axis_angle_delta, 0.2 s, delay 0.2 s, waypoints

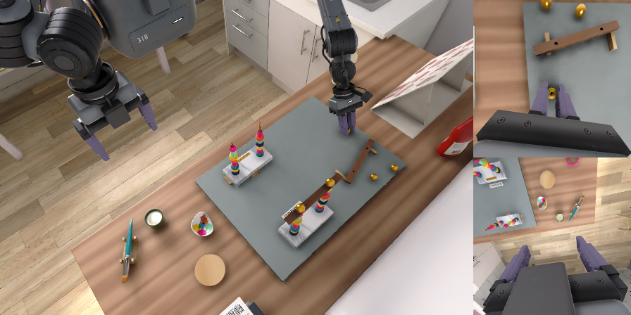R 530 -313 432, 0 0 -100, 0 -100 0, 94. L 659 312 35, 48 -13 -86, -26 -96 0, 19. Base. Camera 949 -357 894, -44 31 -84, 64 77 -6

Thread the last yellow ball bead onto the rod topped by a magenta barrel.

right position: 0.0 0.0 0.0
left position: 0.0 0.0 0.6; rotation: 0.37 0.51 -0.78 0.4; gripper: 1.7
base: 0.0 0.1 0.0
